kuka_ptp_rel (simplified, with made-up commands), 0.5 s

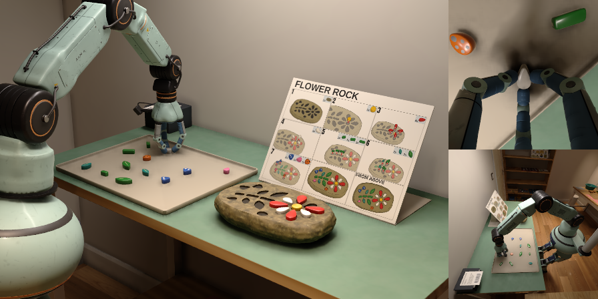R joints -15 47 78 -3 47 14, 557 159 23, 0 0 -100, 100 6 0, 19, tips 0 -16 148, 15 9 147, -15 9 147. Torso joints 260. Base. Camera -817 -1281 753, 70 62 -35, 66 -75 0

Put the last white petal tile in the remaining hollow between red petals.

PTP_REL {A1 0.55, A2 -2.41, A3 1.27, A4 0.17, A5 1.12, A6 -1.20}
GRIP(3.9)
SET_thumb({thumb_x 0.0, thumb_y 0.6, thumb_z -1.3})
SET_index({index_x -1.9, index_y -1.8, index_z -1.5})
SET_middle({middle_x 1.8, middle_y -1.2, middle_z -1.3})
